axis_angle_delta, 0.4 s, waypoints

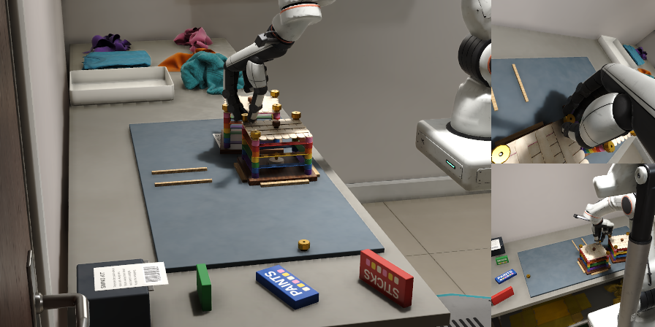R 618 -87 139, 0 1 -100, 62 -79 -1, 12, tips 21 50 177, 34 83 178, 9 83 178, -14 60 80, -31 60 72. Base. Camera 981 1705 711, -18 -92 -36, -98 20 0

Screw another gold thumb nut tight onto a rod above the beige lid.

position: 0.2 -0.1 0.0; rotation: -0.01 0.00 -1.00 45.5; gripper: 0.0; thumb: 0.2 1.7 -0.6; index: -0.1 -0.7 -0.3; middle: 0.0 -0.8 -0.4; ring: 0.0 -0.1 0.0; little: 0.0 0.0 0.0
base: 0.0 0.0 0.0
